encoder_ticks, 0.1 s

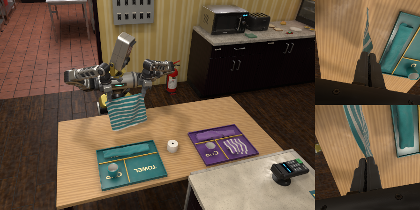R joints 133 22 -97 67 -52 109 -38, 439 -107 312, 0 10 -99, 100 0 0, 2. L joints 132 24 -95 69 129 -107 -37, 437 103 311, 0 -18 -98, 100 0 0, 2. Torso joints 290. Base. Camera 1707 -229 1178, -77 26 -58, 29 95 4
3558,2301,950,2812,1458,3289,1611,2,3545,2326,972,2835,3518,836,1625,2,290,0,0,2048

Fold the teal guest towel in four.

3552,2288,945,2788,1447,3295,1595,3,3538,2314,965,2817,3502,829,1611,3,290,0,0,2048
